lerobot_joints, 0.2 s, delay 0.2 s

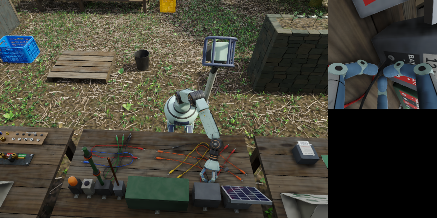R joints -21 29 71 -59 34 114, 754 156 39, 76 -18 -63, 31 -75 59, 13, tips 0 -18 132, 10 5 130, -13 8 133. Torso joints 26. Base. Camera 1340 -92 1359, -67 -4 -74, -6 100 0
{"j1.pos": -21.0, "j2.pos": 29.0, "j3.pos": 70.9, "j4.pos": -59.2, "j5.pos": 34.5, "j6.pos": 113.8, "grip.pos": 9, "thumb_x.pos": 0.0, "thumb_y.pos": -17.5, "thumb_z.pos": 132.0, "index_x.pos": 10.3, "index_y.pos": 5.1, "index_z.pos": 129.7, "middle_x.pos": -13.1, "middle_y.pos": 7.6, "middle_z.pos": 132.7, "t1.pos": 25.8, "forward.pos": 0.0, "left.pos": 0.0, "turn_left.pos": 0.0}

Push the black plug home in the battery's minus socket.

{"j1.pos": -21.2, "j2.pos": 25.4, "j3.pos": 81.2, "j4.pos": -79.1, "j5.pos": 28.6, "j6.pos": 133.8, "grip.pos": 5, "thumb_x.pos": 0.0, "thumb_y.pos": -12.4, "thumb_z.pos": 132.9, "index_x.pos": 8.6, "index_y.pos": 5.4, "index_z.pos": 132.8, "middle_x.pos": -9.3, "middle_y.pos": 4.7, "middle_z.pos": 132.7, "t1.pos": 25.8, "forward.pos": 0.0, "left.pos": 0.0, "turn_left.pos": 0.0}
